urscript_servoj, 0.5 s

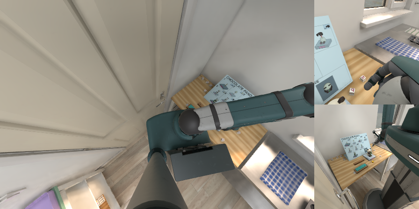R joints 94 55 138 -57 49, 63 -415 220, 43 -31 -85, -66 -75 -7, 32, tips 15 14 125, 15 79 125, 6 44 74. Torso joints 961. Base. Camera -5 163 1027, 36 -6 -93, -17 -98 0
servoj([1.6479, 0.9531, 2.4050, -0.9862, 0.8547])
rq_move(169)
set_thumb([0.015, 0.014, 0.125])
set_index([0.015, 0.079, 0.125])
set_middle([0.006, 0.044, 0.074])
set_torso([0.961])
set_base([0.000, 0.000, 0.0000])

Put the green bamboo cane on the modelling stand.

halt
